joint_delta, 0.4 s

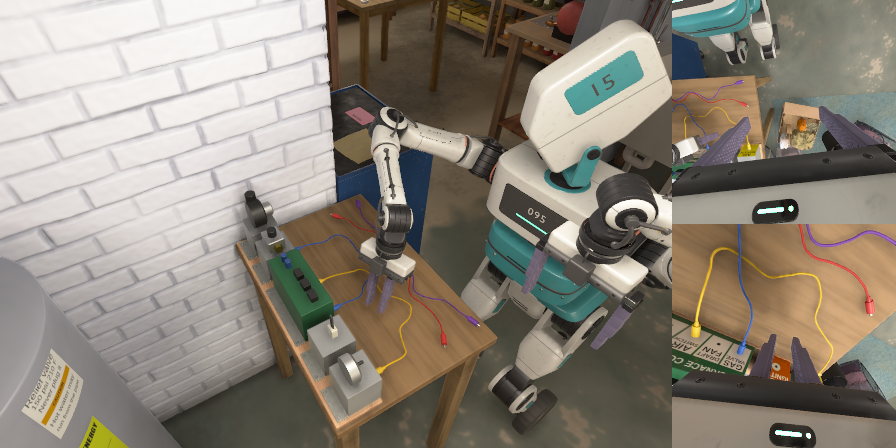R joints 119 32 -115 98 102 -68 46, 529 -130 89, 25 7 -97, -26 97 0, 29. L joints 146 37 -107 84 133 -113 49, 390 215 344, 0 0 -100, 0 100 0, 128. Torso joints 299. Base. Camera 935 356 994, -38 -61 -70, -82 56 -5

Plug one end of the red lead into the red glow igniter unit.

R494432552588514533432500 L500500500501500500500500 B500500500
